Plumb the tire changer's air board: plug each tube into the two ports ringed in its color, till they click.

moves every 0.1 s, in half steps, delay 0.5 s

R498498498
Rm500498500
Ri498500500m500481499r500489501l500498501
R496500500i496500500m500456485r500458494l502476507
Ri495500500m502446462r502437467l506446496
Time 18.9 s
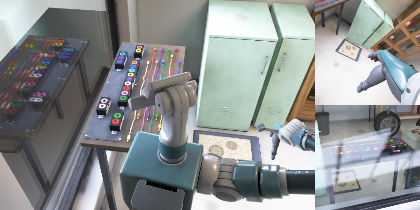C544 R613735434499600499527501596096t515488623i521606624m504606625r487607622l472604602e621648339

Rm502461457r503451448l507440468
Ri498500500m502484471l505464455
Rl501490466
Rm500499494l500501485
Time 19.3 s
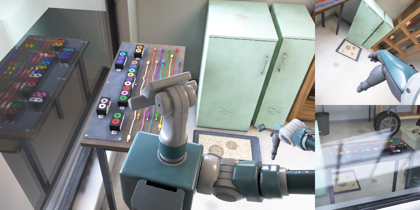C544 R613735434499600499527501596096t515488623i520606624m504592625r487598623l472602604e621648339

Rm500500495r500501495
Rl500501497 B500499501
B502497505
B504493510
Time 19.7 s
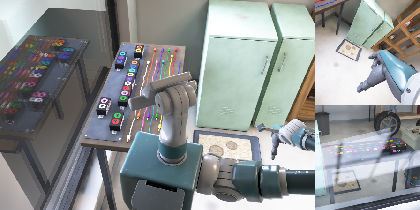C544 R613735434499600499527501596071t515488623i516605624m506544580r490539572l479538569e621648339

B506489516
B507485521
B509482526
B511479530
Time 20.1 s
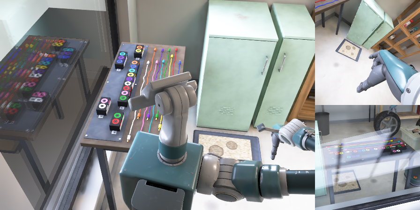C544 R613735435499600499527501596072t515488623i515606624m506544574r490540566l478539560e621648339

B514476535
B515473540
B517469545
B518466549
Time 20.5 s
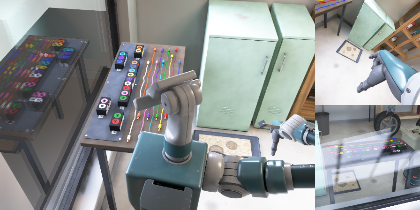C544 R615735441499600499522501598072t515488623i515606624m506544574r490540566l478539559e626648344

B520464553
B522462557
B524460561
B525457564
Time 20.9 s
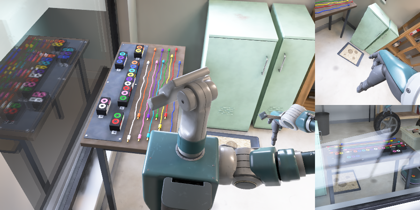C544 R617735455500600499512501599072t515488623i515606624m506544574r490540566l478539559e637648359

B526455566
B527453569
B528452572
B529451574
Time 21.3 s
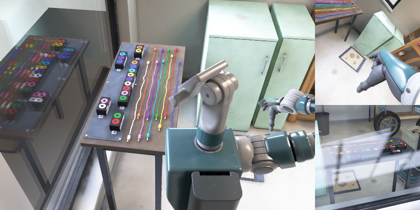C544 R618735475500600499497501600072t515488623i515606624m506544574r490540566l478539559e652648383

B530450575
B530448577
B531448578
B531447579
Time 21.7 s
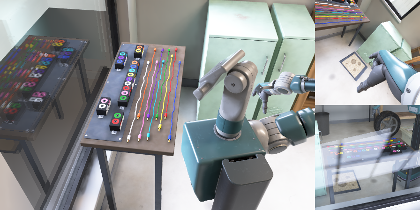C544 R614735501500600499478501597072t515488623i515606624m506544574r490540566l478539559e665648416

B532447579
B531447579
B531448579
B531448578
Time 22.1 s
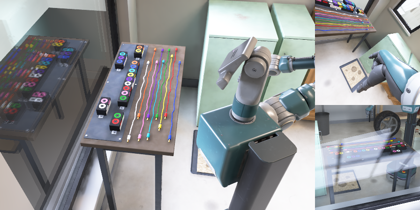C544 R604735528500600499457501590072t515488623i515606624m506544574r490540566l478539559e672648455

B531449577
B530449576
B529451574
B528452572
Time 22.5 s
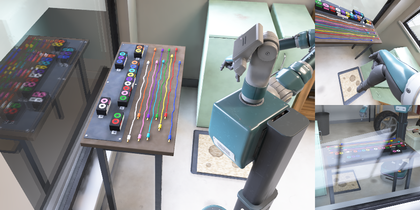C544 R588735554500600499438501579072t515488623i515606624m506544574r490540566l478539559e670648498

B527454569
B526455567
B525457564
B523459560
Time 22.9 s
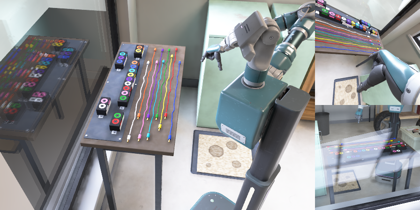C544 R567735575500600499423501563072t515488623i515606624m506544574r490540566l478539559e659648538

B521461557
B520464553
B519467549
B517470544
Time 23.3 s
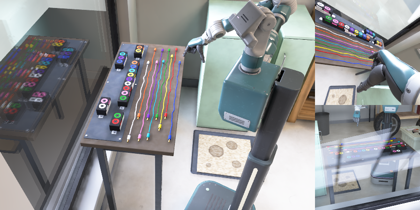C544 R544735589501600499412501547072t515488623i515606624m506544574r490540566l478539559e642648572

B515473540
B513475536
B511479531
B509482526
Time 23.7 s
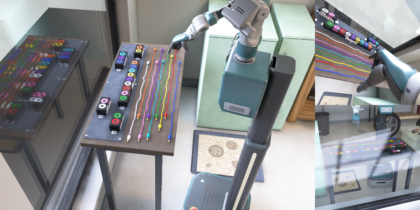C544 R525735597501600499405501533072t515488623i515606624m506544574r490540566l478539559e623648597

B507486521
B506489516
B504493510
B502496505
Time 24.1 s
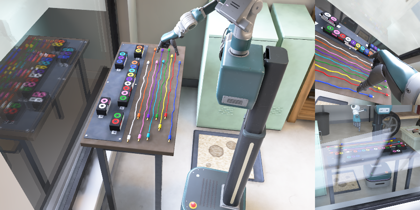C544 R510735601501600499402501522072t515488623i515606624m506544574r490540566l478539559e607648612

hold
hold
hold
hold
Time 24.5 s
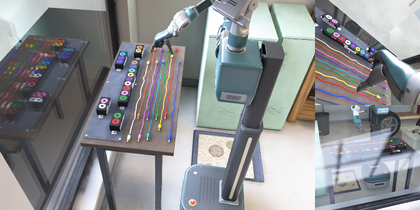C544 R502735602501600499401501516072t515488623i515606624m506544574r490540566l478539559e598648620

hold
R500500500502500500500
R497502506506498501500
R490508517514494501500e497526512
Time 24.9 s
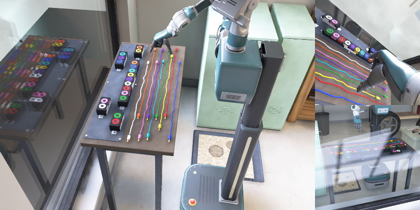C544 R502735603501600500401501516072t515488623i515606624m506544574r490540566l478539559e596648621

R481516532522490502500e498550522
R472520545530488503500e495570527
R467524555536488502500e489584527
R462524564542490502500e484594526
R458522568548494501500e482606524
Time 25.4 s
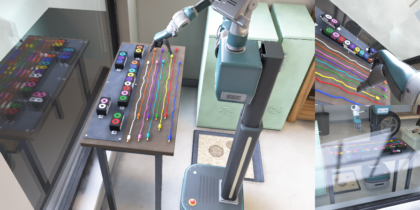C544 R501735603501600501401500515072t515488623i515606624m506544574r490540566l478539559e596649621

R456522569550498501500
R460520564548502499500
R465518558546506498500
R473514549542508496500
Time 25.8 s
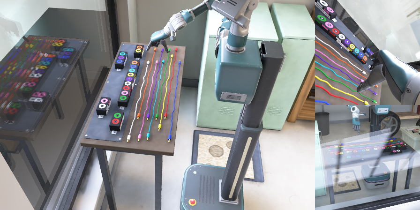C544 R496739613498598520400497507072t515488623i515606624m506544574r490540566l478539559e595662626

R478510538538510496500
R485508530530510497500
R492506519522510496500e479556488
R497504510514508497500e487540491
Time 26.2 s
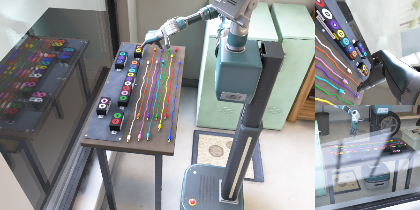C544 R487744629498586551400495503072t515488623i515606624m506544574r490540566l478539559e589684630

R500502502508504499500
hold
hold
hold
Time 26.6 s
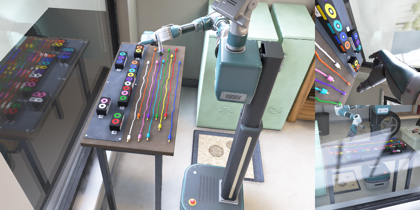C544 R482746638503571571400497508072t515488623i515606624m506544574r490540566l478539559e583702628

hold
hold
R502498496
hold
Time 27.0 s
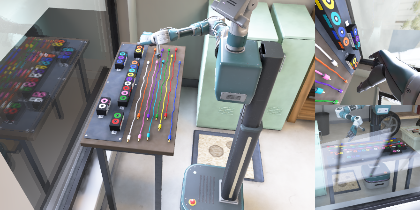C544 R482746640507566575401497512072t515488623i515606624m506544574r490540566l478539559e581707627

R504496496
hold
R502498498
R502494498t500503501i500498501
R500472498t500508502i500492502
R500456496t500511501i500488501
R500492496t500512500i500489500
R500548498t500510500i500493499
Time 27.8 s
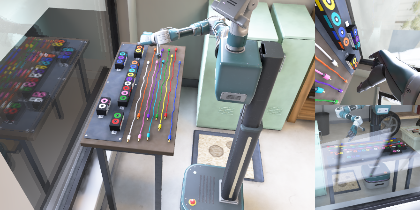C544 R482746640507566575401497512072t515488623i515606624m506544574r490540566l478539559e581707627

R500590498502500498500t500510500i500492500
R500598498t500512500i500488500
R502594498t500511500i500489500
R502580498t500510500i500490500
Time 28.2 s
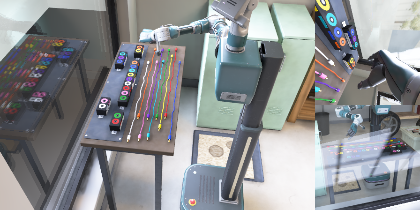C544 R482741640507566575401497512056t515498625i515594626m506544574r490540566l478539559e581706627

R504562498t500509500i500488500
R504546496t500509500i500488500
R502524498t500510500i500494500
Rt500506500i500496500
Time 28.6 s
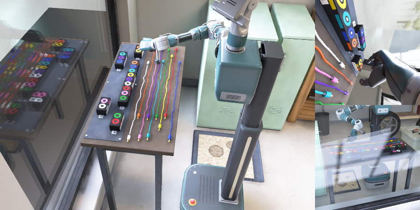C544 R482758640507565575401498512036t515512625i515581626m506544574r490540566l478539559e580712625

R502500498t500510497i501486496m500500499r500500499l501500499
Rt500502500i500497500m500500501r499500500l501500500
R500502498t501507498i501494498m500500499r500500499
R494514497t500498501i499505501m500500501r500500501
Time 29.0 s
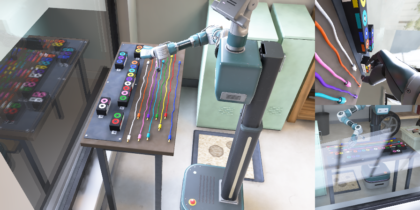C544 R482770640507565575401498512017t515523625i515567626m506544574r490540566l478539559e580719623

R487528493498502500500t500499501
R489536491
R493534495
R500528498
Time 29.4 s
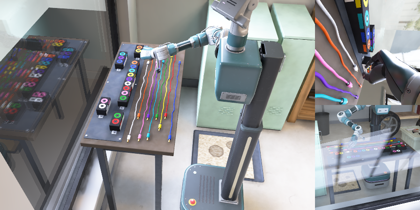C544 R482771640507565575401498512006t515531624i516560625m506543574r490540566l479539559e580720622

R502520498
R502518498m500500499
R500520500
R500516500
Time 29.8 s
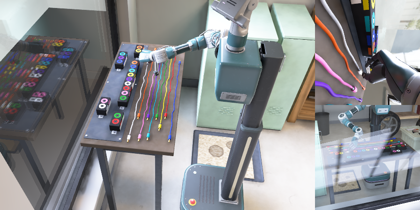C544 R480777639508566575401498513008t515530625i515563625m506544575r490540566l479539559e578724620

hold
Ri499503501
Rt503501499i500504501
hold
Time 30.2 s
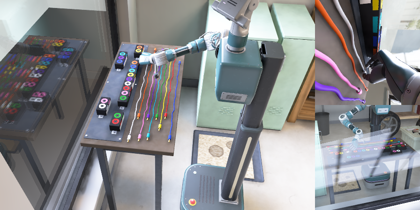C544 R480781639508566575401498513009t514529625i515562625m506544575r490540567l479539559e578727619

Ri499505502
Rt502503500i499502501
Rt501504501i500498501
Ri500497501
Rt501505500i500496500
Rt502502500i501496500
Rt502511497i501491497m500500499r500500499l500500499
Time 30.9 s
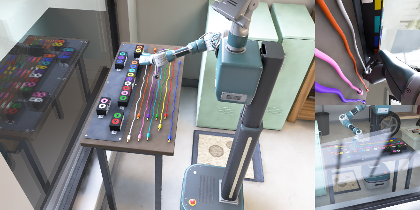C544 R480781639507566575401497512007t514530624i516561625m506544574r490540567l479539559e578727618

R504510500t503520493i503482493m500500497r500500497l500500497
Rt504527489i505476488
Rt504525490m500500497r500500497l501500497
Rt504525490i505475488m500500497r500500497
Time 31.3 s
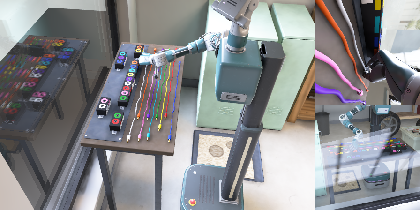C544 R479781639507566575401497512004t513532625i516558626m506544574r490540567l479539559e578727618

Ri505475489m500500497r500500497l501501498
Rm500500497r500500497l500500498
hold
R506508497m500500497r500501497l500500498
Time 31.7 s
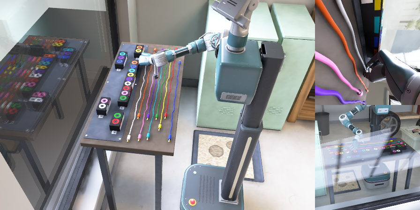C544 R479781639507565575401497512001t514535624i516557626m506544572r490540564l479539557e578727618

R504500498
R502488498500500500500m500500497r500501498l500501498
R500462498498500500500
R500432498494500501500t503521492i504478490m500501498r499501499l500501499
